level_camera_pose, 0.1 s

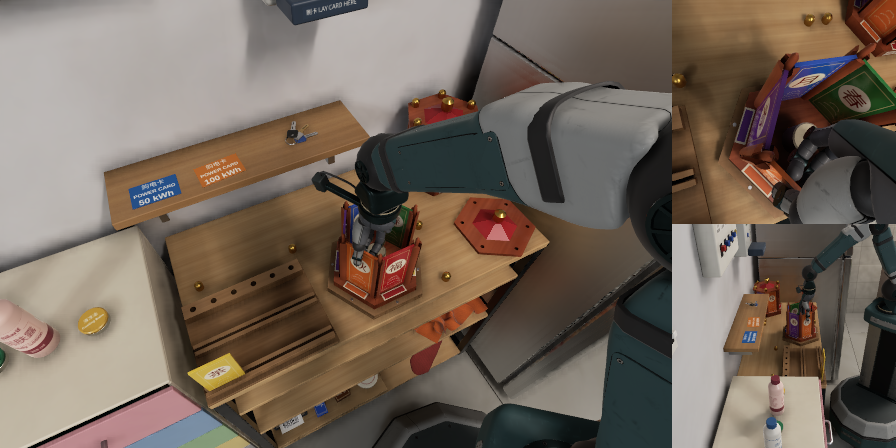R 28 587 347, -32 80 -51, 41 60 69, 0, tips 20 60 116, 23 69 98, 5 72 104. Base. Camera 730, -1 80 60, 100 1 0
R507647337468580449541560569000t500500500i500500500m500500500 B500500500

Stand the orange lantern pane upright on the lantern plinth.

Rt500499500i500498500m500499500
